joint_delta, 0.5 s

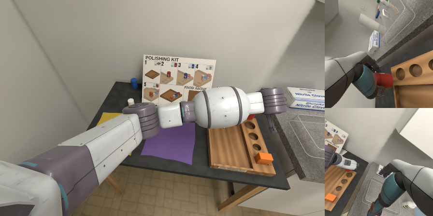R joints 31 59 17 119 62 -101 17, 552 -510 392, 0 -1 -100, 100 0 0, 119, tips 21 -14 152, 30 130 154, 6 130 155. L joints 70 -1 -73 83 15 -71 12, 721 -299 145, 47 26 -84, -54 84 -5, 44, tips 21 -26 153, 30 -90 154, 6 -90 154. Torso joints 546. Base. Head 14 47. Camera 136 19 685, 66 16 -73, 24 -97 0

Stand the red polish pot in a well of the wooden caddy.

R498499503500500501499500 L566468379429551557551485t502481496i499514497m500507498 B500500500
